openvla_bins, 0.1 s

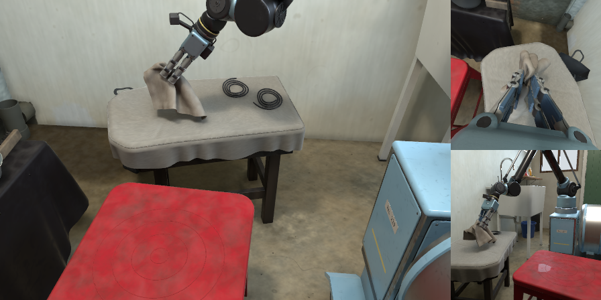R -153 -221 1058, -62 55 56, 19 -59 78, 17. Camera 1084, 0 -80 -60

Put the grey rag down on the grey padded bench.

128 132 140 126 130 128 20
